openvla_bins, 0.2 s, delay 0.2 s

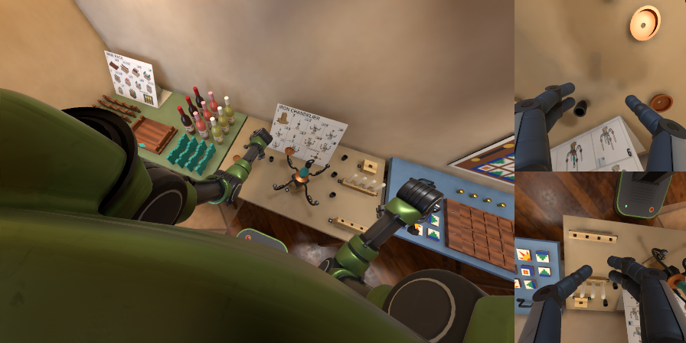R 510 172 676, -3 41 91, -98 -18 4, 22, tips 0 -20 146, 12 19 146, -12 19 146. L 0 -121 1067, 2 45 89, -46 -79 40, 72, tips 0 45 145, 12 -44 147, -12 -44 146. Base. Camera 1828, 0 -42 -91

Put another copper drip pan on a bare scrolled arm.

128 128 128 128 128 128 45 128 128 128 128 128 128 128 128 128 97 132 139 128 128 128 147 128 128 128 128 128 128 128 128 128 128 128 128
